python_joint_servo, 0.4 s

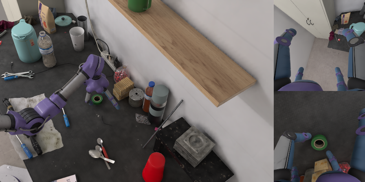R joints 42 7 66 58 -138 43, 698 -330 35, 0 0 -100, 99 11 0, 82, tips 0 -51 179, 146 0 158, 0 51 179, -146 0 158. L joints 52 131 109 -105 116 -84, 319 555 712, 59 33 -73, 58 -81 10, 195, tips 0 110 179, 110 0 179, 0 -110 179, -110 0 179. Camera 69 -1024 1268, 52 35 -78, 63 -77 7
right.servo_j([0.726, 0.129, 1.152, 1.017, -2.404, 0.750])
right.gripper.move(0.082)
right.move_thumb(0.000, -0.051, 0.179)
right.move_index(0.146, 0.000, 0.158)
right.move_middle(0.000, 0.051, 0.179)
right.move_ring(-0.146, 0.000, 0.158)
left.servo_j([0.901, 2.282, 1.904, -1.838, 2.025, -1.472])
left.gripper.move(0.195)
left.move_thumb(0.000, 0.110, 0.179)
left.move_index(0.110, 0.000, 0.179)
left.move_middle(0.000, -0.110, 0.179)
left.move_ring(-0.110, 0.000, 0.179)

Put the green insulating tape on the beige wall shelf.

right.servo_j([0.713, 0.127, 1.128, 0.964, -2.333, 0.698])
right.gripper.move(0.083)
right.move_index(0.146, 0.000, 0.157)
right.move_middle(0.000, 0.052, 0.179)
